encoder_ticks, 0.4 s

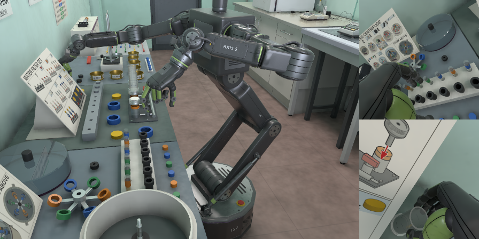R joints 68 42 -59 46 47 -58 36, 664 -481 857, 0 -1 -100, 86 -51 0, 36, tips 15 18 124, 21 70 125, 4 68 125, -12 66 121, -28 67 109. L joints 99 83 -87 121 74 -70 40, 443 351 1015, 0 0 -100, -100 1 0, 62, tips 15 -8 124, 24 -85 126, 6 -86 125, -10 -40 66, -22 -39 59. Torso joints 391. Base. Camera 747 1131 1409, -38 -80 -47, -90 43 1
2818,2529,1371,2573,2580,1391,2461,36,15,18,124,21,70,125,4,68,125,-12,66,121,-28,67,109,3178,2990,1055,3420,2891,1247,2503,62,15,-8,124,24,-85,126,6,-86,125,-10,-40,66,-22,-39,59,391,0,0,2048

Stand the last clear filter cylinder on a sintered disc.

2830,2534,1375,2583,2582,1374,2457,19,16,33,122,21,61,124,4,66,124,-12,64,121,-28,65,109,3178,2990,1055,3420,2891,1248,2503,62,15,-8,124,24,-85,126,6,-85,125,-10,-40,65,-21,-39,58,391,0,0,2048
